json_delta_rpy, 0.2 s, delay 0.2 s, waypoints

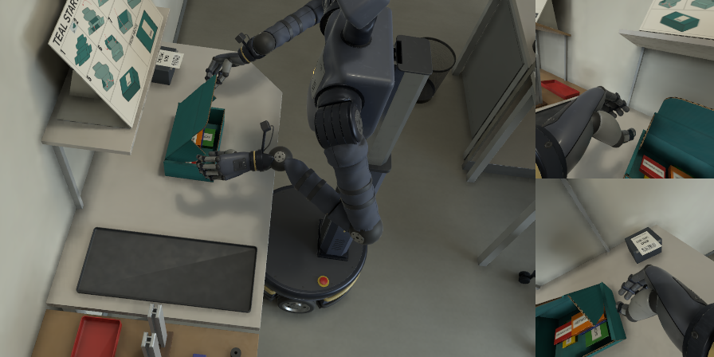R 440 -179 138, 33 71 -62, 79 -57 -22, 11, tips 15 33 124, 21 60 125, 4 58 125, -13 57 122, -28 60 109. L 404 163 194, 77 -38 -51, -59 -73 -34, 34, tips 15 -22 125, 21 -71 126, 4 -71 125, -13 -72 121, -27 -73 109. Base. Camera 262 1092 1531, -3 -55 -83, -99 -10 10

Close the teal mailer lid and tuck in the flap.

{"right": {"position": {"x": 41.8, "y": -15.8, "z": 0.0}, "rotation": {"roll": -11.0, "pitch": 15.3, "yaw": 19.5}, "grip": 0.00, "thumb": {"thumb_x": 0.1, "thumb_y": 5.6, "thumb_z": 0.0}, "index": {"index_x": 0.0, "index_y": -6.3, "index_z": 0.1}, "middle": {"middle_x": 0.0, "middle_y": -8.0, "middle_z": -0.9}, "ring": {"ring_x": 0.0, "ring_y": -6.0, "ring_z": 0.0}, "little": {"little_x": 0.0, "little_y": -6.4, "little_z": 0.0}}, "left": {"position": {"x": 42.8, "y": -25.8, "z": 40.0}, "rotation": {"roll": 28.4, "pitch": -2.9, "yaw": -5.3}, "thumb": {"thumb_x": 0.1, "thumb_y": 0.2, "thumb_z": 0.0}, "index": {"index_x": 0.0, "index_y": -0.1, "index_z": 0.0}, "middle": {"middle_x": 0.0, "middle_y": -0.1, "middle_z": 0.0}, "ring": {"ring_x": 0.0, "ring_y": -0.1, "ring_z": 0.0}, "little": {"little_x": -0.1, "little_y": -0.2, "little_z": 0.0}}, "base": {"forward": -0.3, "left": 0.1, "turn_left": 0.0}}
